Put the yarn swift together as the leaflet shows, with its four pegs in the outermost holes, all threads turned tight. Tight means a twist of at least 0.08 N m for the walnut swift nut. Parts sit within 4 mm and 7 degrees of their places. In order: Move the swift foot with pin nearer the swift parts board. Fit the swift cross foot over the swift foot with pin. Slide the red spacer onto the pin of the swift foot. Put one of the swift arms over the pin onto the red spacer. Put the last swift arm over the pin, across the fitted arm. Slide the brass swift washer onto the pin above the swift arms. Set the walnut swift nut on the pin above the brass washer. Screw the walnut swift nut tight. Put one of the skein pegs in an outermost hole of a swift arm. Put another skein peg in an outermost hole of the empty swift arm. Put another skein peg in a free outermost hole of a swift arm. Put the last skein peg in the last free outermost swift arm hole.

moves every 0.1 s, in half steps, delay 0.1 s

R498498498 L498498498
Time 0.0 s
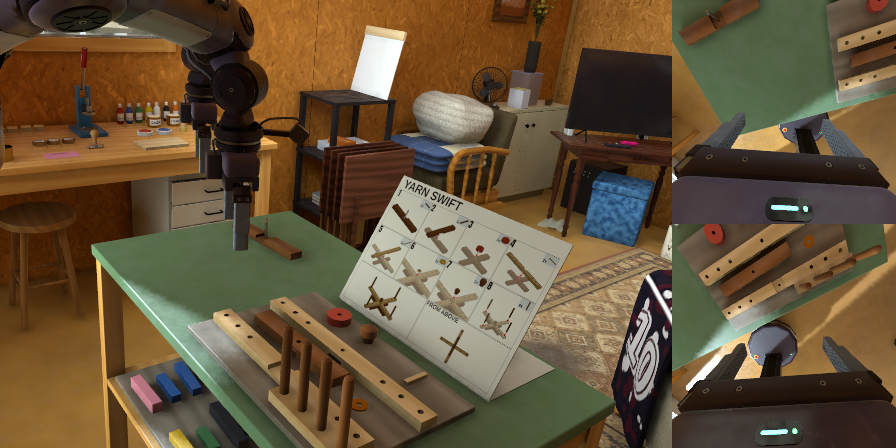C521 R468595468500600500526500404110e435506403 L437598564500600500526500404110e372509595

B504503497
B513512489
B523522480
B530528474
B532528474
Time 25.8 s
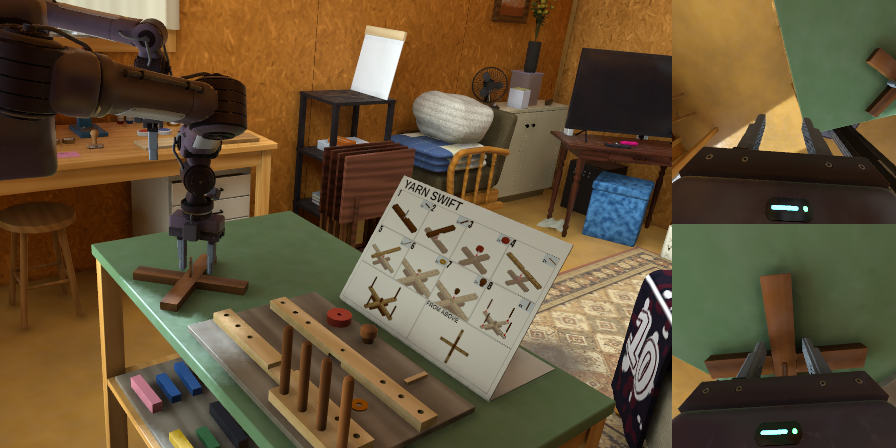C521 R435656567500600500599500485052e456551503 L392617635500600500528500404052e322532621

R575436476500506500518
R590452469500508500500
R595468464500508500500
R596480456500506500500e527478456
R592488448500506500500
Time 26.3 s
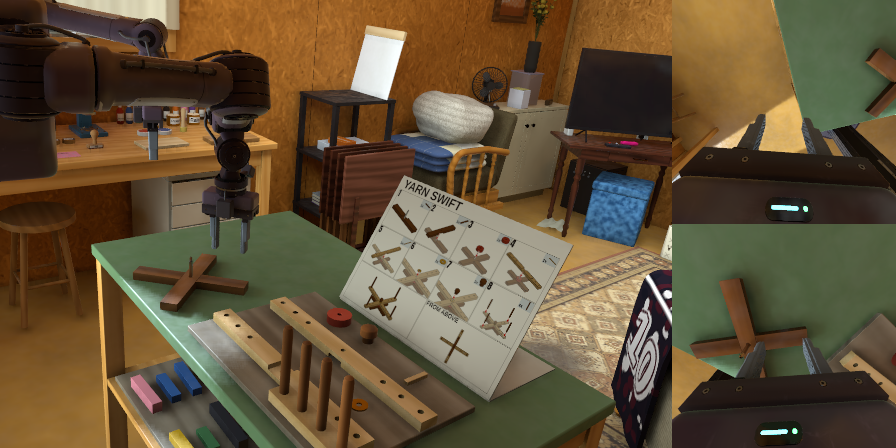C521 R458643559500600500598500479068e466543490 L393617634500600500528500404052e322532621

R591494445500508498500
R591498441500508498500
R591498441
R591500441500504500500e514494467
R591500441e509494472
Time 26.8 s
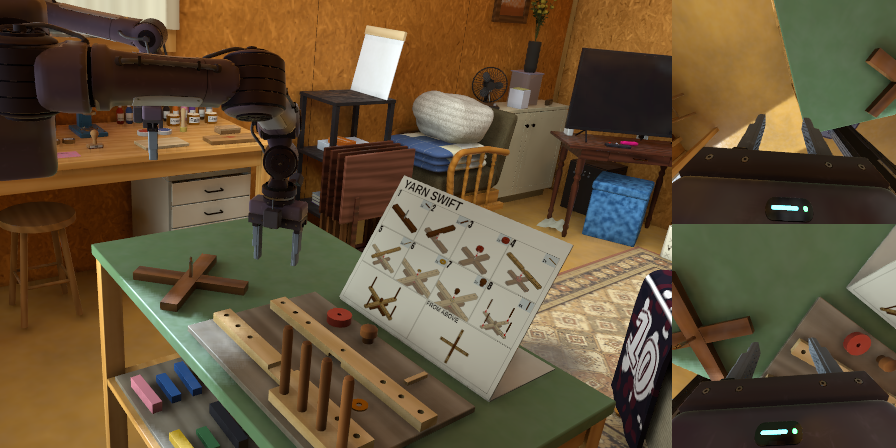C521 R484642544500600500597500474070e471541476 L392617634500600500528500404052e322532621

R589498441e510498476
R587502441e507504484
R585512442e503508495
R568526451
R551534466
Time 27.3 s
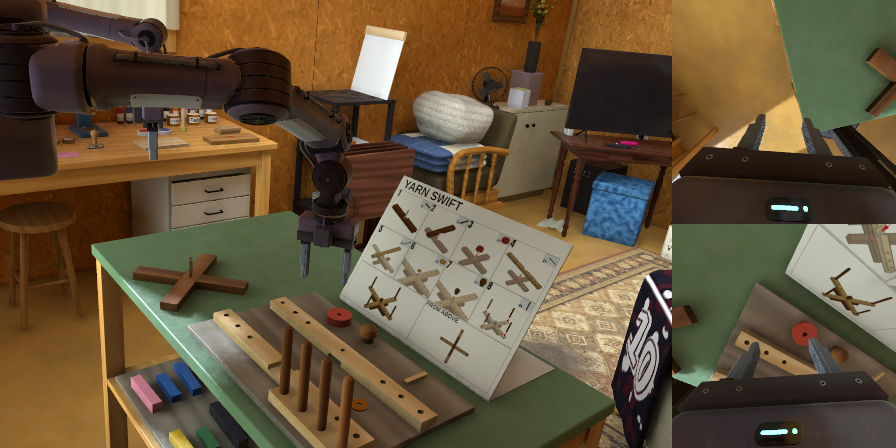C521 R508644528500600500596500473070e473542471 L392617634500600500528500404052e322532621

R525534483
R507526493
R499512496
hold
hold
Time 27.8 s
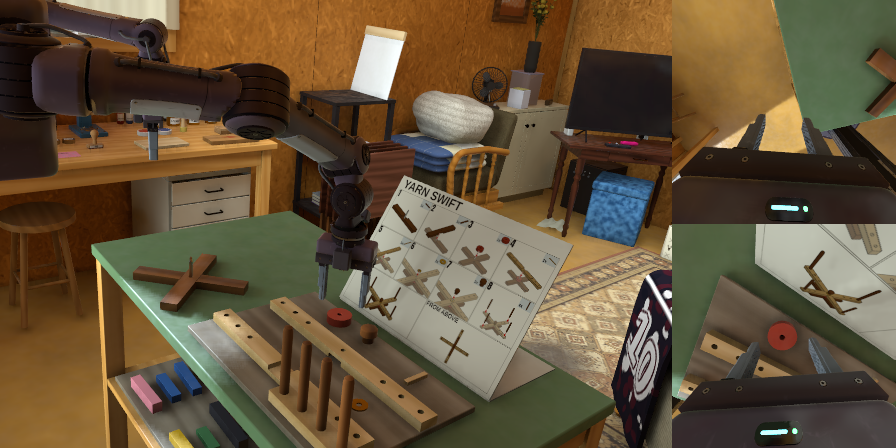C521 R514651525500600500596500473070e472546472 L392617635500600500528500404052e321532621

R498500498
R498502498
R498510498
R496522499
R496534499
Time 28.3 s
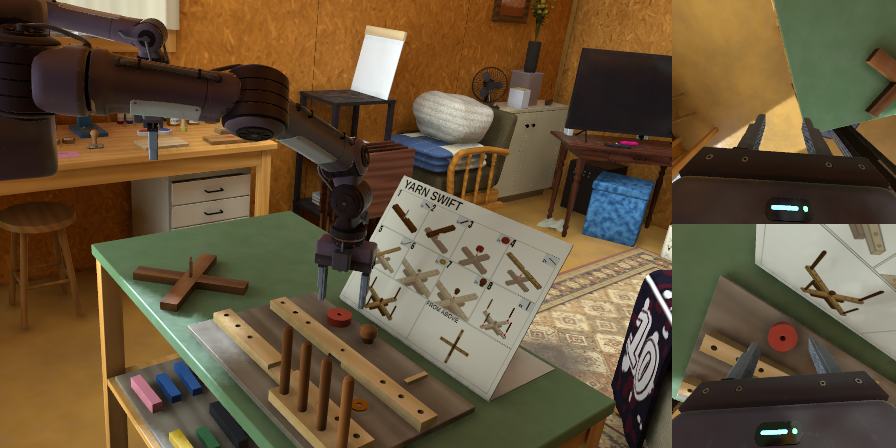C521 R514652525500600500596500473070e472546473 L392617635500600500528500404052e322532621

R498538498
R500532498
R499522496500498500500
R497512494
R497502496502500500500
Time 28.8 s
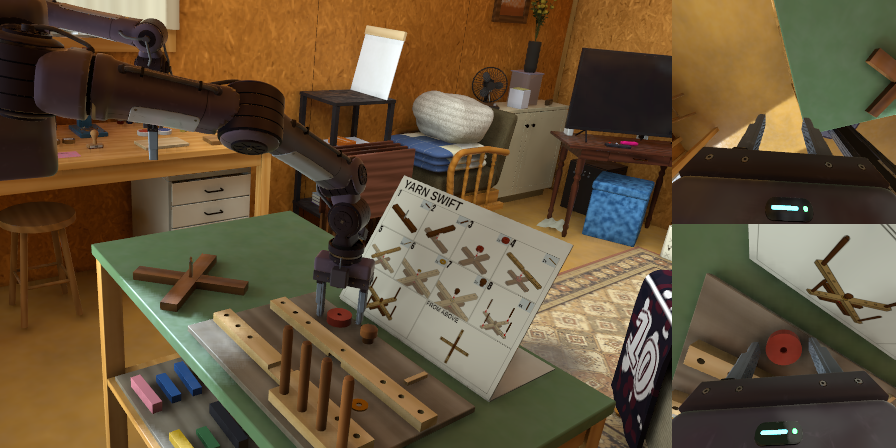C521 R513662526500600500596500474070e470553477 L392617635500600500528500404052e322532621

hold
R499498496500500500460
R498498498500500500460
R497498496500500500460
hold
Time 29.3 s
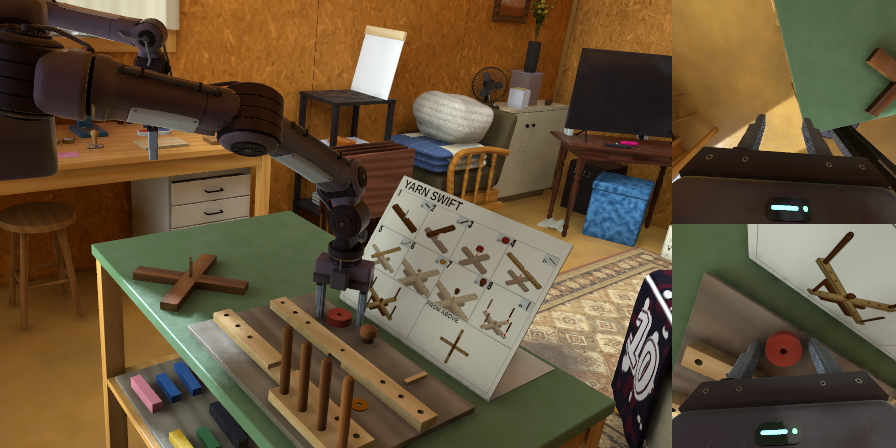C521 R513662526500600500596500474070e470553477 L392617635500600500528500404052e322532621

R497498496500500500460
R497498496500500500460
R497498496500500500490
R499498496500500500490
R500498498500500500490
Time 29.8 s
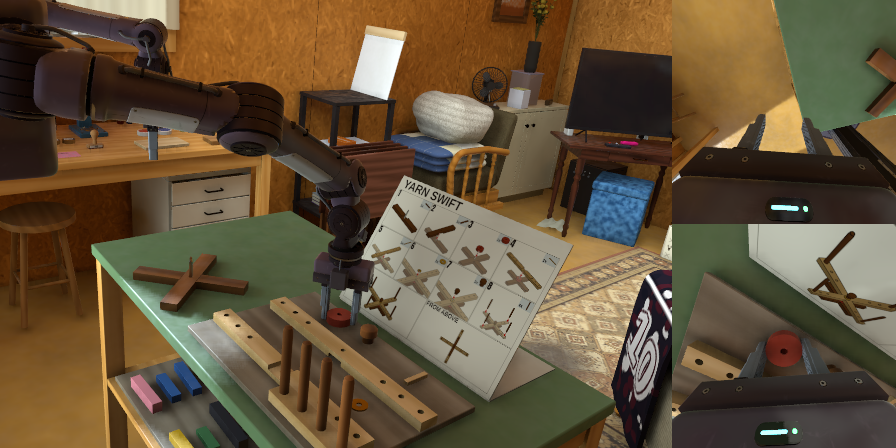C521 R513662526500600500596500474049e470553477 L392617635500600500528500404052e322532621

hold
hold
hold
R497498494
hold
hold
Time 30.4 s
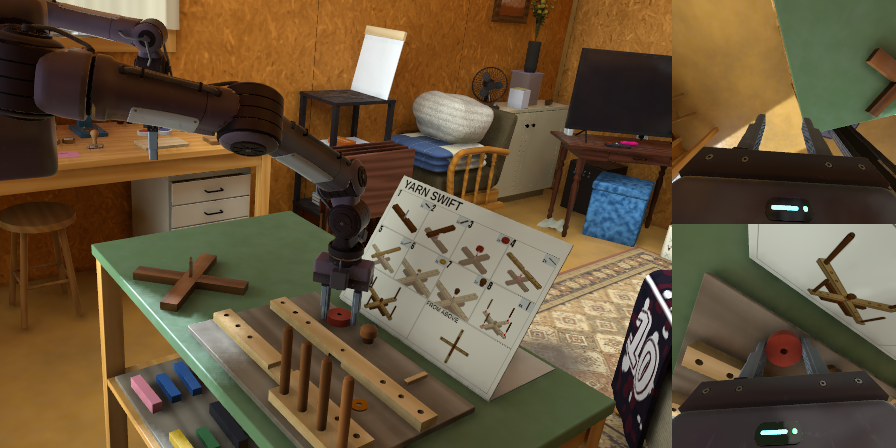C521 R513662526500600500596500474049e470553477 L392617635500600500528500404052e322532621

hold
hold
hold
R495500497
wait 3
R497486496
R492472499
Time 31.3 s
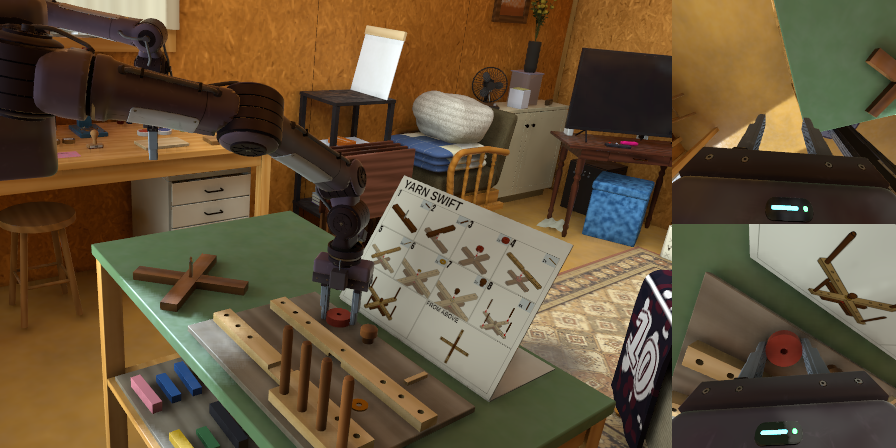C521 R513661526500600500596500474049e470552476 L392617635500600500528500404052e322532621

R471460507
R446456516
R423458526e504468487
R408464533e502474500
R403470536e497486505
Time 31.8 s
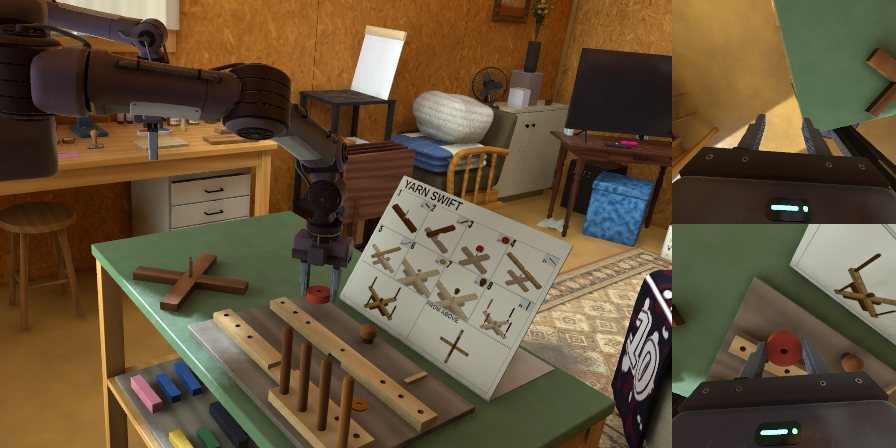C521 R499651531500600500596500474049e473545471 L392617634500600500528500404052e321532621

R401476537500500502500e497494515
R401478537e494492521
R401480537
R401478539
R401480537
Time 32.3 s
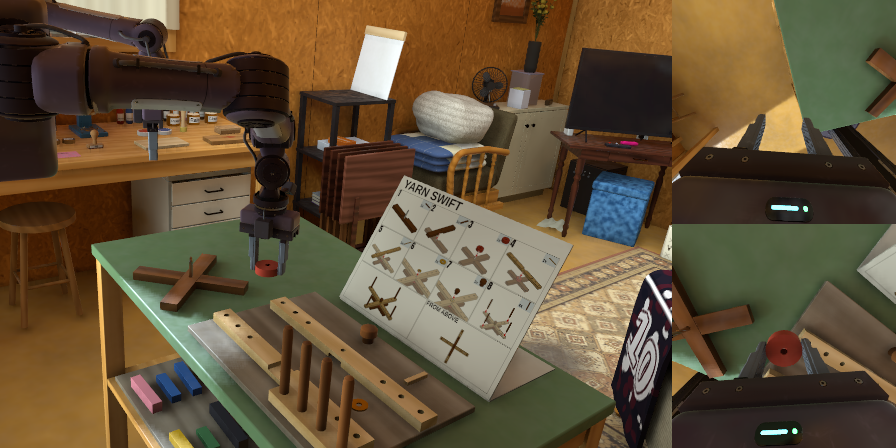C521 R469644544500600500596500473049e471542476 L392617635500600500528500404052e322532621

R401482537
R401484537
R401486537e474502560
R403492536e470504560
R416500532e469510554
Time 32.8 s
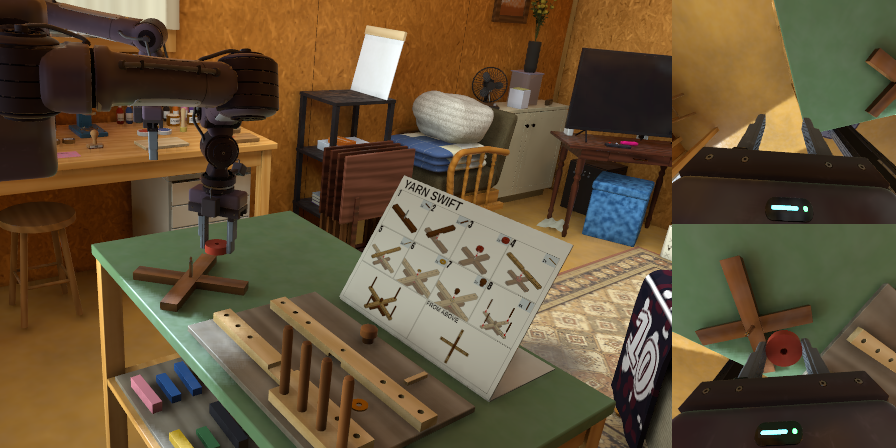C521 R445640554500600500596500473049e467543487 L392617635500600500528500404052e322532621

R431510525
R458518514
R484522503
R498520498
R499516496502500500500
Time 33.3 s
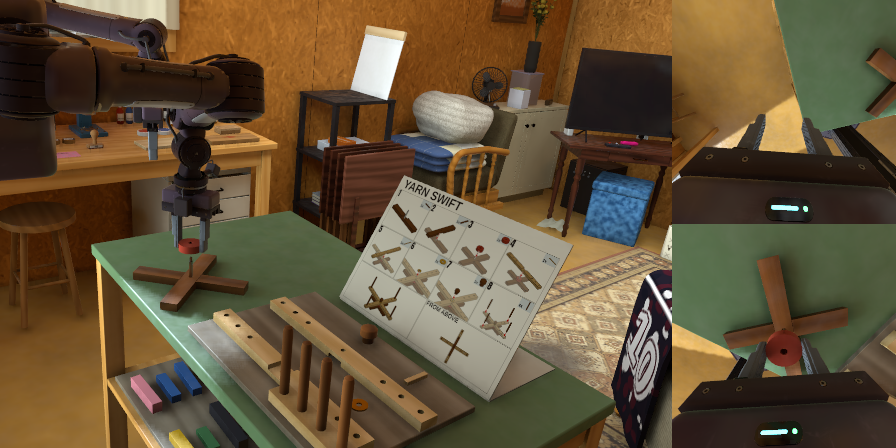C521 R432645559500600500596500473049e461548497 L392617635500600500528500404052e322532621

R499508496
hold
hold
hold
hold
hold
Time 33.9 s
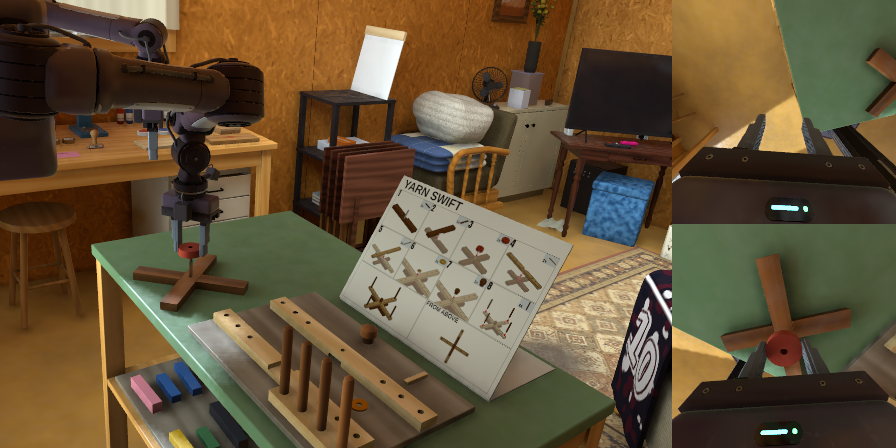C521 R432646559500600500596500473049e461548497 L392617635500600500528500404052e322532621

hold
R502498498
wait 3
R498502498
R498508498
R497512496
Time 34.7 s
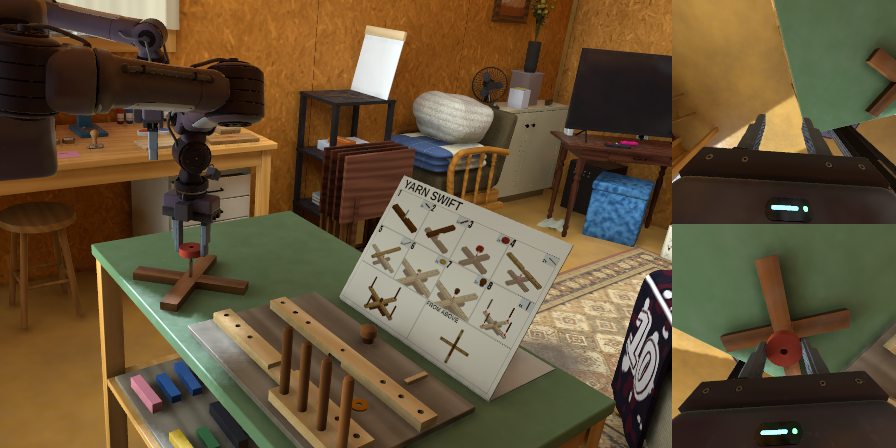C521 R432647559500600500596500473049e461549497 L392617635500600500528500404052e322532621

R497516496
R500522498
R502528498
R499534496
R499534496
